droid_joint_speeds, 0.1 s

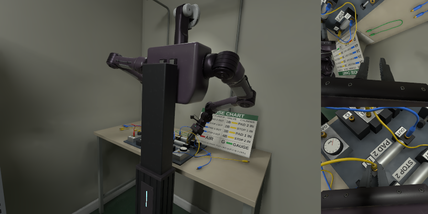R joints 59 13 -95 74 -65 10 6, 333 66 920, -45 38 -81, 64 77 0, 12. L joints 51 106 -75 121 -24 18 66, 430 348 1128, 50 -49 -71, 71 71 1, 24. Torso joints 912. Base. Camera -677 -467 1339, 77 62 -16, 63 -78 4

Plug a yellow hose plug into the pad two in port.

[0.00, 0.01, 0.00, 0.01, 0.00, 0.00, 0.00, 0.79, 0.00, 0.01, 0.00, 0.01, 0.00, 0.00, 0.00, 0.79, 0.000, 0.000, 0.000, 0.00]
